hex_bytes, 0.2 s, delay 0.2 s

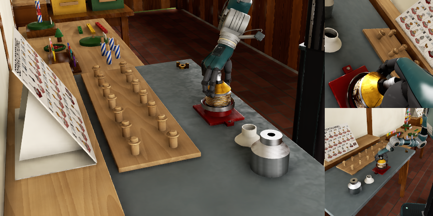R 158 526 1271, -1 100 -1, -70 -1 -72, 74, tips 15 1 124, 24 90 125, 6 91 125, -10 41 63, -21 40 57. Base. Camera 615, -2 42 91, 100 4 0

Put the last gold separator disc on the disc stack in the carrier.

8008008008008008003368027CE7F97FF81B800800814800800800800800800800800800800
